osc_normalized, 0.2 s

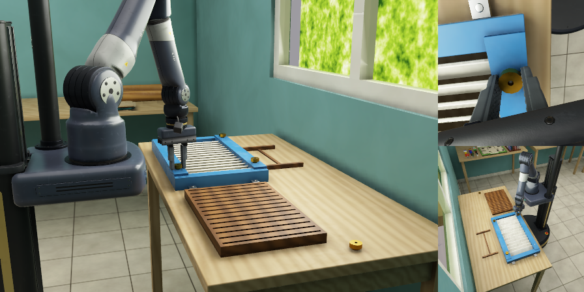R 300 206 36, 0 -1 -100, -99 -17 0, 27. Base. Camera 48 -1173 448, 26 93 -24, 96 -27 0

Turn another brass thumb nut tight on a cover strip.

[-0.003, 0.000, 0.000, -0.003, 0.003, -0.010, 0.68, 0.000, 0.000, 0.000]
